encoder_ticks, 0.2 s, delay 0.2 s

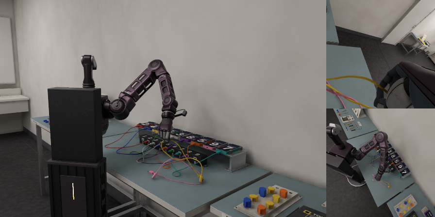R joints 146 30 75 132 12 21 -110, -69 -450 187, 0 0 -100, -100 8 0, 0, tips 14 36 91, 16 43 92, 6 38 53, -8 36 47, -18 35 43. Torso joints 646. Base. Camera -1318 -643 569, 97 17 -17, 17 -99 1
3709,2390,2903,3547,2180,2292,793,0,14,36,91,16,43,92,6,38,53,-8,36,47,-18,35,43,646,0,0,2048

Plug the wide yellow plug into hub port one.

3710,2338,2859,3517,2153,2375,777,0,17,52,80,19,27,79,6,37,53,-9,36,47,-18,34,44,646,0,0,2048
